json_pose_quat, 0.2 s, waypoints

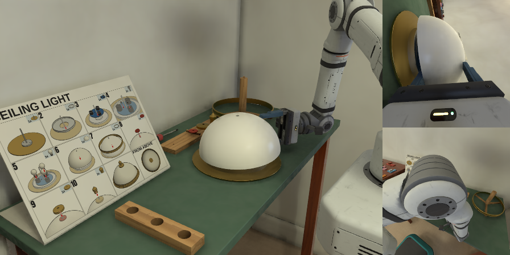R 483 -172 87, 46 89 1, 1 -2 100, 82. Base. Camera -10 744 497, 61 -70 -37, -76 -65 -1
{"arm": {"position": [0.483, -0.172, 0.087], "rotation": [0.164, 0.171, 0.682, 0.692], "gripper": 0.082}, "base": [0.000, 0.000, 0.000]}

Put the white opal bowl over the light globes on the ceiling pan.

{"arm": {"position": [0.486, -0.171, 0.087], "rotation": [0.146, 0.172, 0.684, 0.694], "gripper": 0.080}}
